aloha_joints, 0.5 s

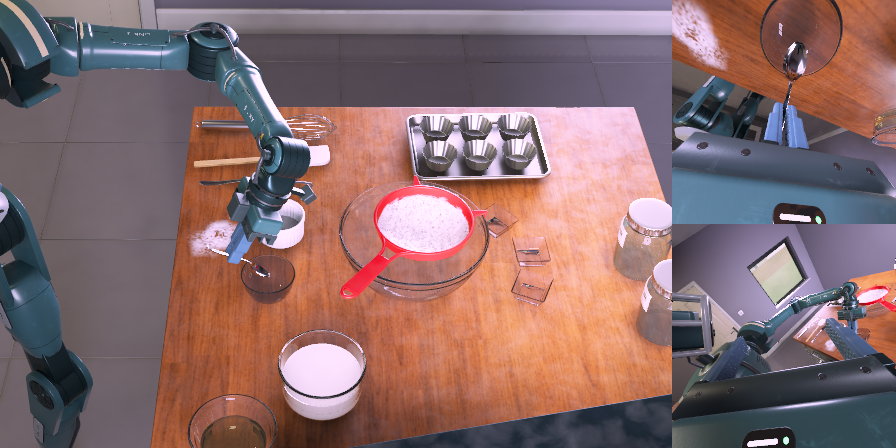R joints 62 24 -12 102 -56 84 -4, 382 -78 491, -26 96 -7, 91 22 -35, 110. L joints 74 58 -77 81 -72 91 83, 466 303 116, -22 -39 -89, 87 -49 0, 6. Torso joints 493. Camera 1490 -530 1442, -50 52 -69, 72 70 1
[1.293, 1.008, -1.337, 1.413, -1.254, 1.597, 1.452, 0.05, 1.085, 0.417, -0.208, 1.774, -0.971, 1.469, -0.067, 1.00, 0.493]

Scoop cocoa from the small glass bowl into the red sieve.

[1.261, 1.016, -1.389, 1.521, -1.439, 1.476, 1.528, 0.00, 1.085, 0.417, -0.208, 1.774, -0.971, 1.469, -0.067, 1.00, 0.493]
